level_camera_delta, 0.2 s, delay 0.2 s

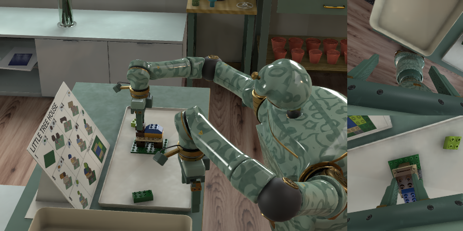R -114 1108 1769, 0 100 0, 11 0 99, 30. L 48 943 1171, 0 100 0, -18 0 98, 110. Base. Camera 2002, 0 52 86, 100 -1 0

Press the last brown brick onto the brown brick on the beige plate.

R502505499500500500470 L500500500 B500500500
